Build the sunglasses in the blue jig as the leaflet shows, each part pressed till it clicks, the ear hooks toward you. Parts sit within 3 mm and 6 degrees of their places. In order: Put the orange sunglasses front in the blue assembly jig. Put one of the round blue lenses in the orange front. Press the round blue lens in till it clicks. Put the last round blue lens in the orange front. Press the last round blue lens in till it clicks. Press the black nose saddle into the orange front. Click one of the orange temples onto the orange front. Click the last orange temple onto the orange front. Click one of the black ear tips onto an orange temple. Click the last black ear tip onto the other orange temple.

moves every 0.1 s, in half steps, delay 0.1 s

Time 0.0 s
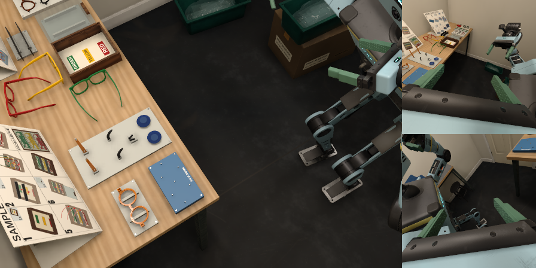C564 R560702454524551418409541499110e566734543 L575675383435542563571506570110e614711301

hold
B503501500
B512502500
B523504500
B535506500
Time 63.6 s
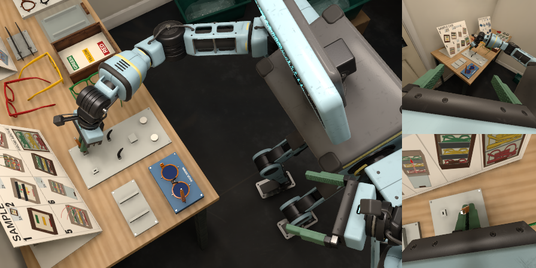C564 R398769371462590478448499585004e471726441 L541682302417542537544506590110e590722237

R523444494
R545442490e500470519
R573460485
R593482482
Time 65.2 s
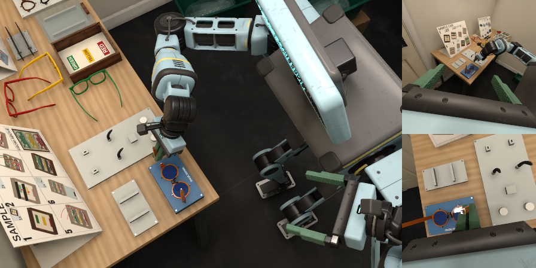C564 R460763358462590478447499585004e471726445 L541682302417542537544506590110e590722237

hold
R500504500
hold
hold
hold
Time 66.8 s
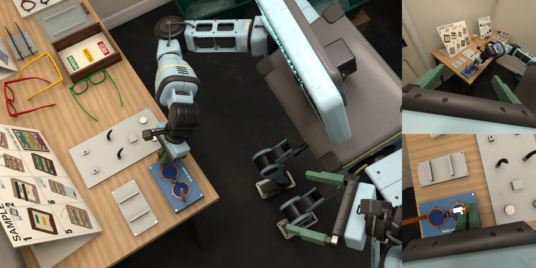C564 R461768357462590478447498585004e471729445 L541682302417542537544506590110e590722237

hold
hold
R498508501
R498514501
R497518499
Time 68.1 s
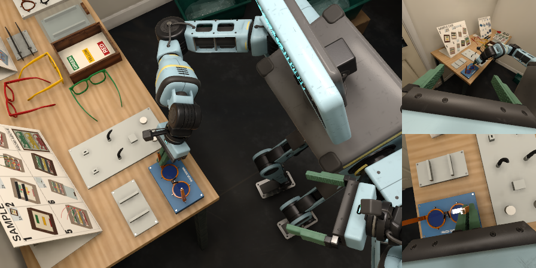C564 R461769357461589478447498585004e471729446 L541682302417542537544506590110e590722237

hold
R500502500500500500515
hold
hold
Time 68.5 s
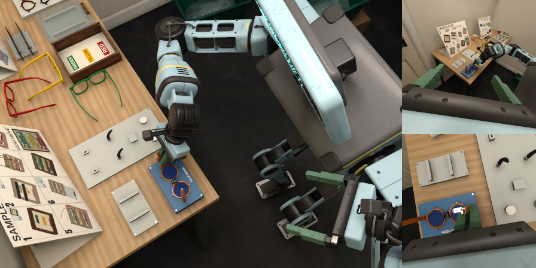C564 R461769357462590478447498585019e472729446 L541682302417542537544506590110e590722237

hold
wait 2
R508492506
R519482513
R530468520
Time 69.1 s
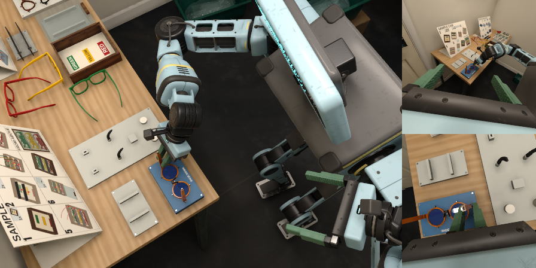C564 R463767359462590478447498585019e472728447 L541682302417542537544506590110e590722237

R533460525500500500505
R518464530
R495476535
R461484542e510484551
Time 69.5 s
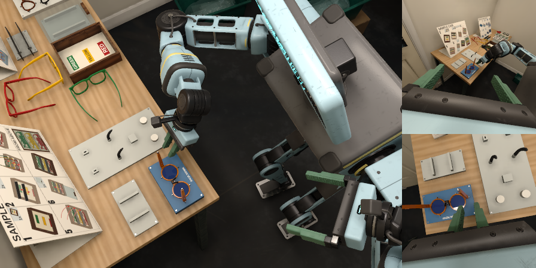C564 R466760365461590478447498585024e472725452 L541682301417542537544506590110e590722237

R431488541e513484554
R415492530
R407498511
R406504497498500501500
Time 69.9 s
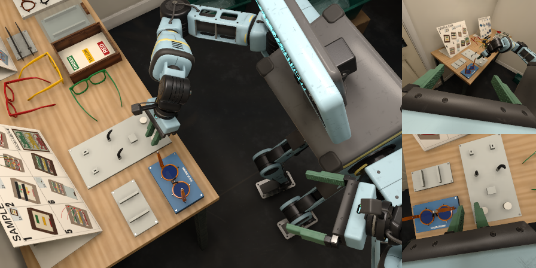C564 R449758372462590478447499585024e474723460 L541682302417542537544506590110e590722237

R412508487
R428516486
R448524489
R471526495
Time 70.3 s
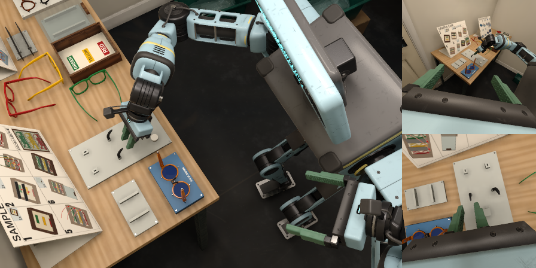C564 R433762370462589477447499585024e473725456 L541682302417542537544506590110e590722237

R491522497
R499512498499500503500
hold
hold
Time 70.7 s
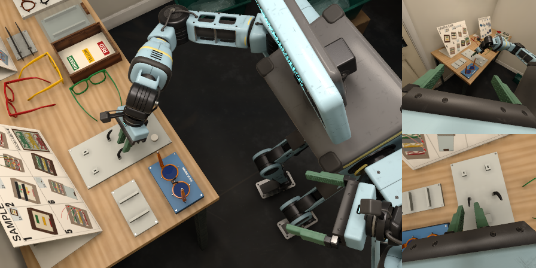C564 R432764369461589476447499585024e473727456 L541682302417542537544506590110e590722237

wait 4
R495508497
R490520495
R484532490
R481536487500500500493
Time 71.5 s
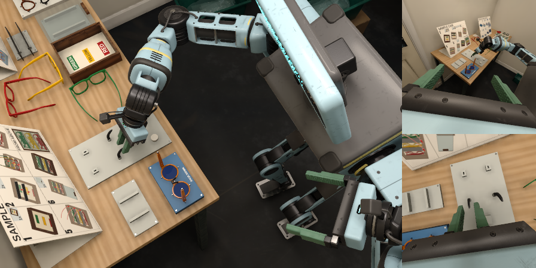C564 R430767369461589477447499585024e473728455 L541682302417542537544506590110e590722237

R484532488
R487524492e497500490
R492516494e498498492
R494508496500500500500
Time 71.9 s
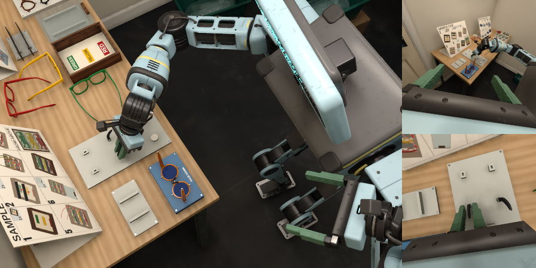C564 R427774366461589477447499585017e473730452 L541682302417542537544506590110e590722237

R495506497
hold
hold
R502500499500500500483
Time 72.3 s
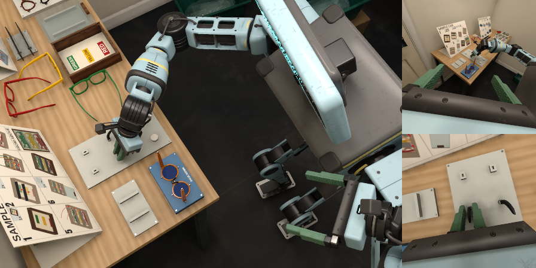C564 R426775366461589477447499585017e473730452 L541682302417542537544506590110e590722237

hold
R500500500
hold
hold
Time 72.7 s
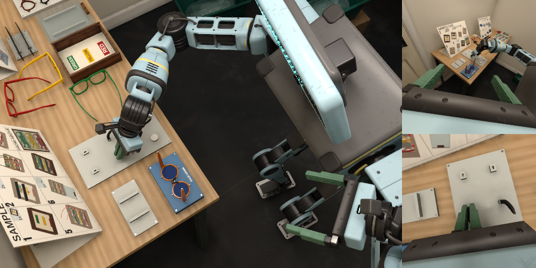C564 R426775366461589477447499585006e473730452 L541682302417542537544506590110e590722237

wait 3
R500490500
R500476500
R500458500
R503444497
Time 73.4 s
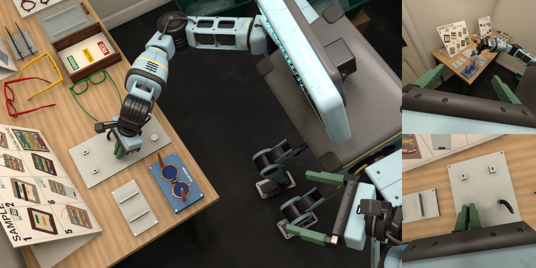C564 R426771366461589477447499585005e472728451 L541682302417542537544506590110e590722237

R514426491501500497500
R528414483
R546418473
R562430463502500499500
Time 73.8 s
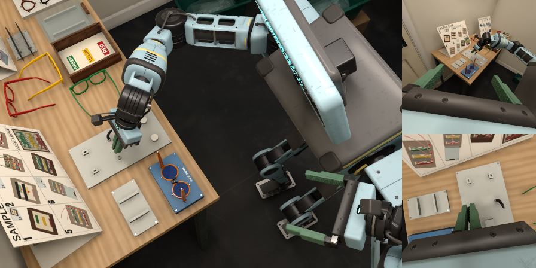C564 R430755363462589477447499585005e471721448 L541682302417542537544506590110e590722237

R572444456
R579456451501500497500
R583470450e496476449
R586482449501500497500e498478448
